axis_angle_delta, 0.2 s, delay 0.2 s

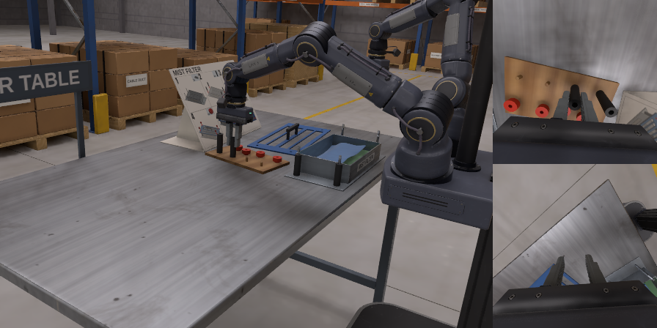R 389 -414 192, 0 0 -100, -82 57 0, 38. L 638 195 60, 0 0 -100, 100 0 0, 19. Base. Camera -144 1409 491, 49 -81 -33, -85 -53 5

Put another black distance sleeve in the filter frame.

right position: 0.0 0.0 0.0
left position: 0.0 0.1 1.8; rotation: -0.70 -0.70 0.12 0.1; gripper: 0.9
base: 0.0 0.0 0.0
